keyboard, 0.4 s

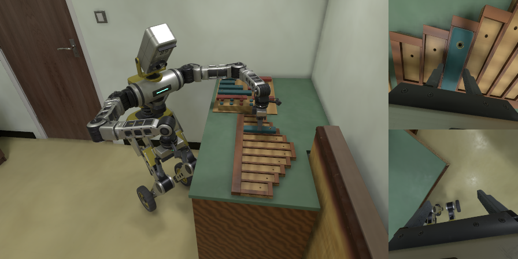R -141 753 763, 0 100 0, -77 0 -64, 110. L 293 816 1103, 0 100 0, -17 0 -99, 47. Base. Camera 1652, -4 60 80, 100 7 0

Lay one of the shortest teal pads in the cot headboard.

L> a10 r33 w68 q1 j1
